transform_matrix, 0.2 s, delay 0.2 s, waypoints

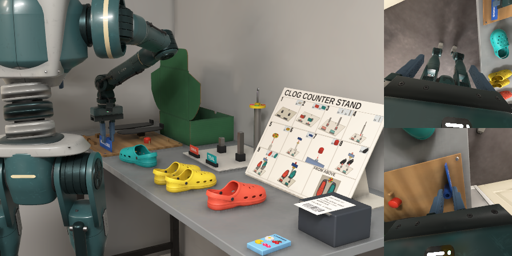R 481 -115 849, 0 0 -100, -51 86 0, 21. L 271 51 1077, 0 0 -100, 0 -100 0, 110. Base. Camera -1431 -455 1294, 98 1 -21, 1 -100 -1
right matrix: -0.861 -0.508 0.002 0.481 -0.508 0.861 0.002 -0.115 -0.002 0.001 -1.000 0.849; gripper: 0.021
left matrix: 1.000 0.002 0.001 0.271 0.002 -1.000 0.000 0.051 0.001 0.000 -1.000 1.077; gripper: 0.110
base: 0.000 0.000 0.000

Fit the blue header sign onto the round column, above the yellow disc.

right matrix: -0.865 -0.501 0.003 0.469 -0.501 0.865 0.010 -0.144 -0.008 0.007 -1.000 0.909; gripper: 0.000
